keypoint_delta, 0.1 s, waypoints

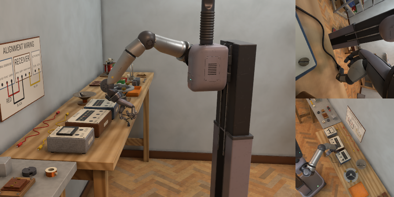R -96 535 1545, 6 95 -32, 99 0 16, 12, tips 14 22 90, 14 57 92, 5 36 62, -9 34 56. Base. Camera 1418, 0 26 96, 100 0 0

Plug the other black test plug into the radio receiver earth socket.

R502519495496499497504499499t499500500i499500500m500501499r500500500 B500500500
